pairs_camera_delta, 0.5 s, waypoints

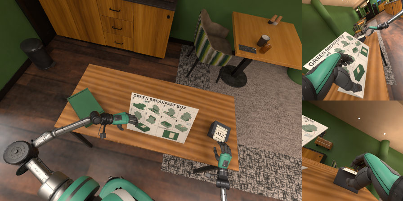R 437 301 1003, -2 -55 83, 31 -80 -52, 40, tips 15 19 124, 21 74 125, 4 74 126, -13 75 122, -28 77 109. L -134 160 931, 27 50 82, -93 36 10, 80, tips 15 1 125, 21 -94 126, 4 -94 125, -12 -95 122, -27 -94 107. Base. Camera 1065, 9 -48 -87

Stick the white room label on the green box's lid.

R: position x=+19 y=-27 z=+25 rotation rx=-0.1 ry=+0.0 rz=+0.0 grip=-1 thumb thumb_x=+0 thumb_y=+0 thumb_z=-1 index index_x=+0 index_y=+0 index_z=+0 middle middle_x=+0 middle_y=+0 middle_z=+0 ring ring_x=+0 ring_y=-1 ring_z=+0 little little_x=+0 little_y=+0 little_z=+0 | L: position x=+0 y=+0 z=+0 grip=+1 thumb thumb_x=+0 thumb_y=+0 thumb_z=+0 index index_x=+0 index_y=+0 index_z=+0 middle middle_x=+0 middle_y=+0 middle_z=+0 ring ring_x=+0 ring_y=+0 ring_z=+0 little little_x=+0 little_y=-1 little_z=+0 | base forward=+0 left=+0 turn_left=+0.0
